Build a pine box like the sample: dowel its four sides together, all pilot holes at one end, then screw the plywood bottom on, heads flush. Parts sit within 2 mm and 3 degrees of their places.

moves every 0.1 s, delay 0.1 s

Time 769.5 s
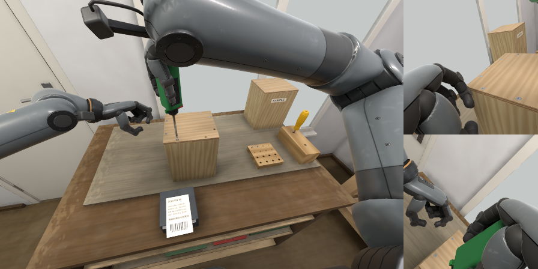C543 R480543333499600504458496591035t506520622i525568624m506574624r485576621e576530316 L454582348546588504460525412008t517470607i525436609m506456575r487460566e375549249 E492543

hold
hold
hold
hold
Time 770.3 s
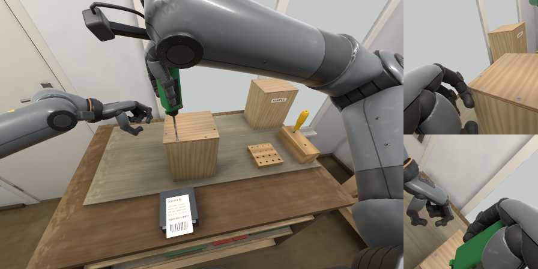C543 R480543332499600504458496591035t506520622i525568624m506574624r485576621e576531316 L454582348546588504460525412008t517470607i525436609m506456575r487460566e375549248 E492543

hold
R500513501
R500515501
hold
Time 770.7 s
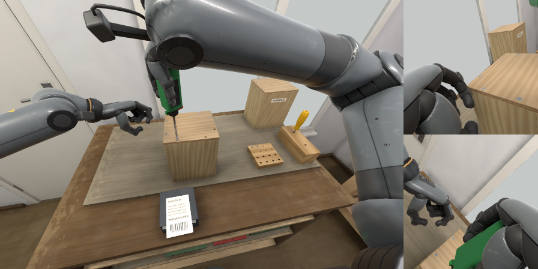C543 R480544332499600504458496591035t506520622i525568624m506574624r485576621e576531316 L454582348546588504460525412008t517470607i525436609m506456575r487460566e375549248 E492543

R500515502
R500515503
hold
R500515502
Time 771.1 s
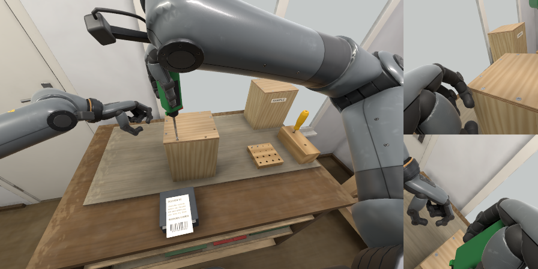C543 R480544332499600504458496590035t506520622i525568624m506574624r485576621e576531316 L454582348546588504460525412008t517470607i525436609m506456575r487460566e375549249 E492543

hold
hold
R500515503
hold
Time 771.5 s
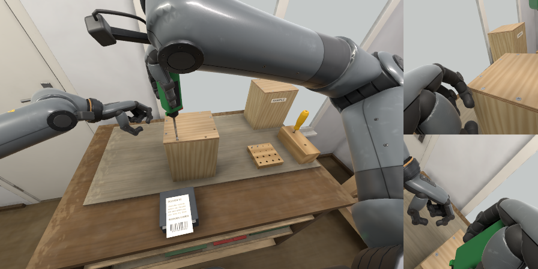C543 R480544332499600504457496590035t506520622i525568624m506574624r485576621e576531316 L454582348546588504460525412008t517470607i525436609m506456575r487460566e375549248 E492543

hold
R500515502
hold
hold
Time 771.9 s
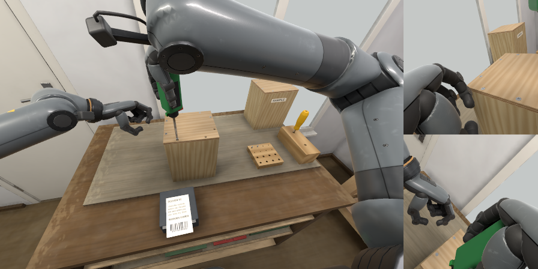C543 R479545332499600504457496590035t506520622i525568624m506574624r485576621e576531316 L454582348546588504460525412008t517470607i525436609m506456575r487460566e375549249 E492543

hold
R501515503
hold
R500515502
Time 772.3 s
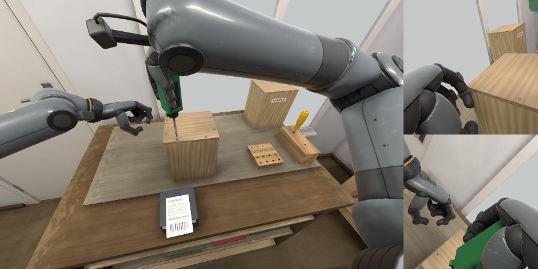C543 R480545332499600504457496590035t506520622i525568624m506574624r485576621e576532316 L454582348546588504460525412008t517470607i525436609m506456575r487460566e375549248 E492543

hold
hold
R500515503
hold
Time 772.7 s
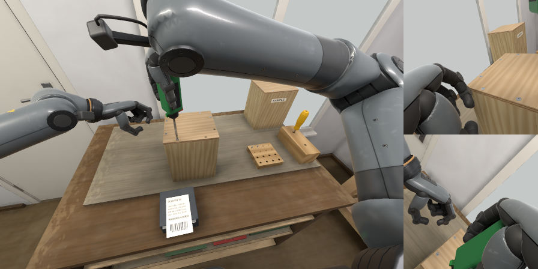C543 R479545332499600504457496590035t506520622i525568624m506574624r485576621e576532316 L454582348546588504460525412008t517470607i525436609m506456575r487460566e375549248 E492543

hold
R501515502
hold
R500515503
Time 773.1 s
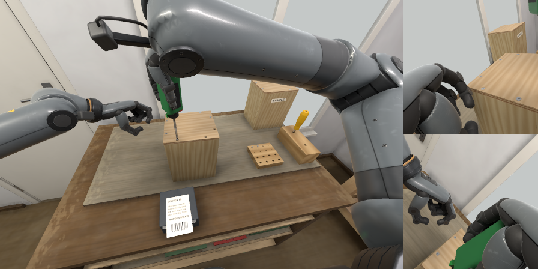C543 R480546332499600504457496590035t506520622i525568624m506574624r485576621e576532316 L454582348546588504460525412008t517470607i525436609m506456575r487460566e375549249 E492543

R500515503
hold
hold
R500515503
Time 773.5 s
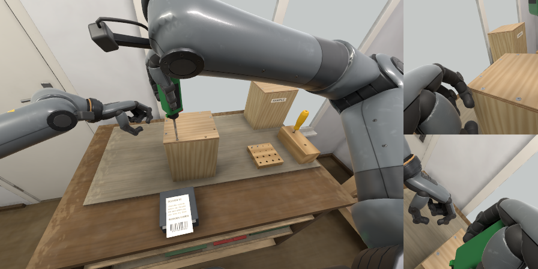C543 R479546333499600504457496590035t506520622i525568624m506574624r485576621e576532316 L454582348546588504460525412008t517470607i525436609m506456575r487460566e375549249 E492543

R501516502
hold
hold
R500516503
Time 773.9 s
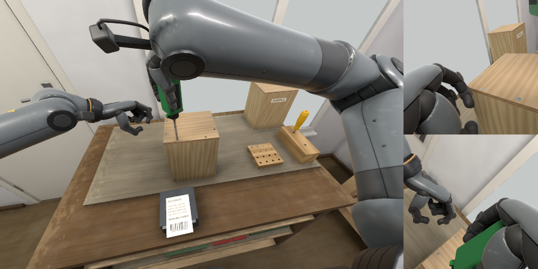C543 R480546332499600504457496590035t505520622i525568624m506574624r485576621e576532316 L454582348546588504460525412008t517470607i525436609m506456575r487460566e375549249 E492543

hold
hold
hold
hold
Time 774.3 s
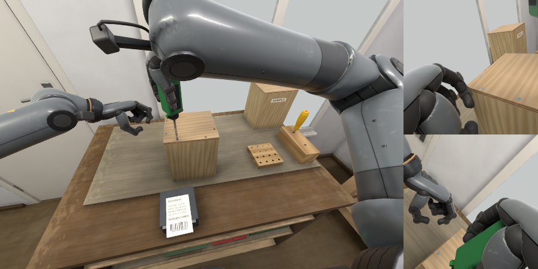C543 R479546333499600504457496590035t505520622i525568624m506574624r485576621e576532316 L454582348546588504460525412008t517470607i525436609m506456575r487460566e375549249 E492543

hold
hold
R500507502
R500499501
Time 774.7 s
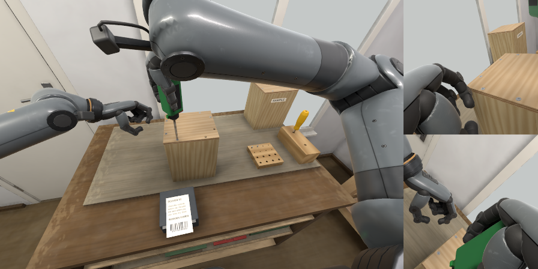C543 R479547332499600504457496590034t504520622i525567624m506574624r485577621e576532316 L454582348546588504460525412008t517470607i525436609m506456575r487460566e375549249 E492543

R499490501
R501481500
R505478500
R512481503500501501500t512548480
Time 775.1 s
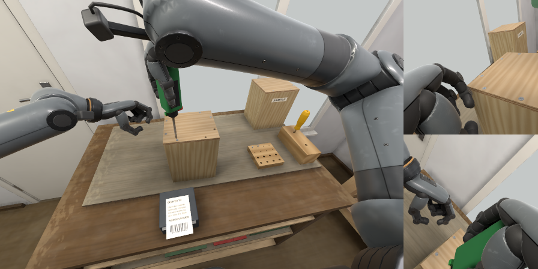C543 R480543332499600502458498591035t508520622i525568624m506574624r485576621e575530315 L454582348546588504460525412008t517470607i525436609m506456575r487460566e375549247 E492543

R525489511
R537496518e533505488
R545499521
R548499521
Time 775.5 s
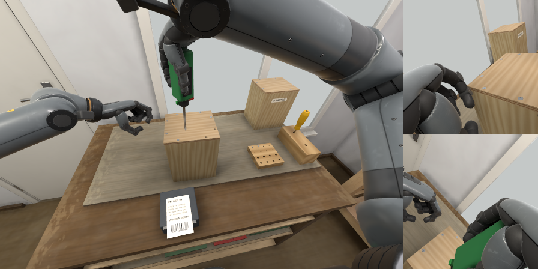C543 R489538336498600502459498591035t507520622i525568624m506574624r485576621e584530312 L454582348547588504460525412008t517470607i525436609m506456575r487460566e376549248 E492543

R548498520
R547499520t511548480
R547499522
R547499522
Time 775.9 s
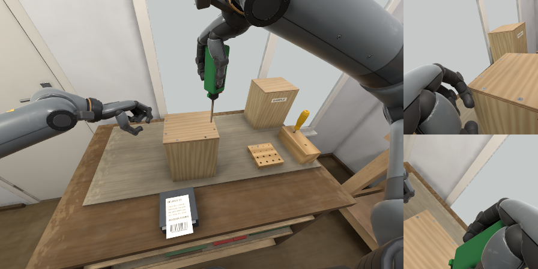C543 R510538346498600502459498591035t507520622i525568624m506574624r485576621e599535304 L454582348547588504460525412008t517470607i525436609m506456575r487460566e375549248 E492543

R547499521e525502475
R547499521e522500475
R547498521e518499477
R546499521
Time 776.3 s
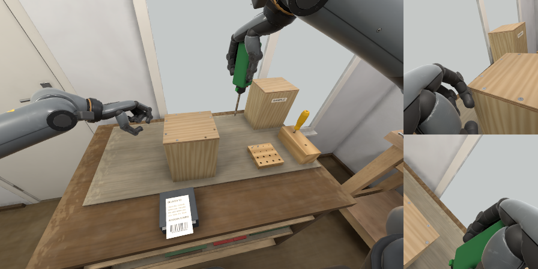C543 R530538355498600502459498591035t506520622i525568624m506574624r485576621e610536293 L454582348547588504460525412008t517470607i525436609m506456575r487460566e375549248 E492543

R545502521
R543505520
R536513516t511548480r501493499
R529522512
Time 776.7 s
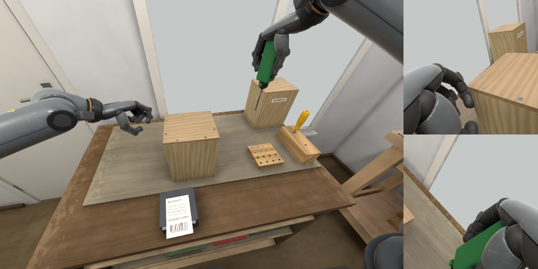C543 R550539364498600501459498591035t506520622i525568624m506574624r485576621e616537285 L454582348547588504460525412008t517470607i525436609m506456575r487460566e375549248 E492543

R521533509
R515542507
R512548505
R511549504
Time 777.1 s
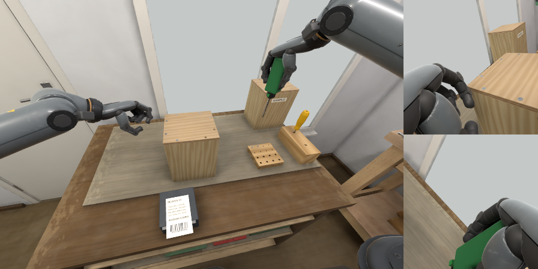C543 R560553369499600502459498591035t505520622i525568624m506574624r485576621e620538278 L454582348546588504460525412008t517470607i525436609m506456575r487460566e375549248 E492543

R510549504t511547481
R510549504
R510548504e503502493
R509543504
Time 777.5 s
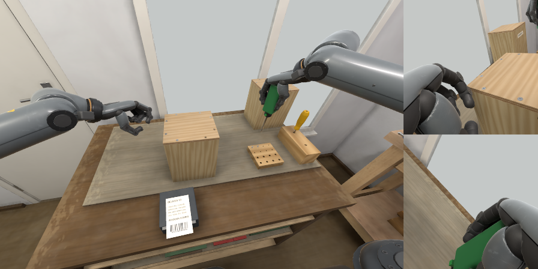C543 R565575371499600502459498591035t505520622i525568624m506574624r485576621e622540272 L454582348546588504460525412008t517470607i525436609m506456575r487460566e375549248 E492543

R506535502
R502526500
R500512500t510547481
hold
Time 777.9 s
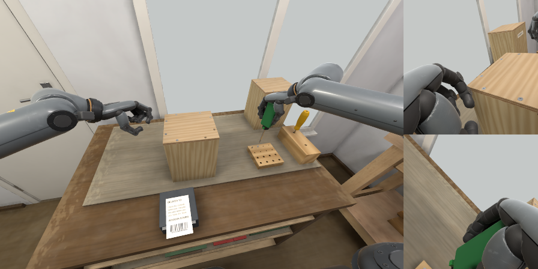C543 R567591372499600502459498591035t505520622i525568624m506574624r485576621e623542271 L454582348546588504460525412008t517470607i525436609m506456575r487460566e375549248 E492543

hold
R500498499
R500499499
R500503499
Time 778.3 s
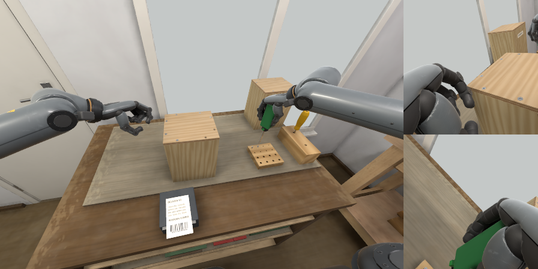C543 R567592372499600502459498591035t505520622i525568624m506574624r485576621e623542271 L454582348546588504460525412008t517470607i525436609m506456575r487460566e375549248 E492543

R500506499
R499507499
R499506499
R500506499
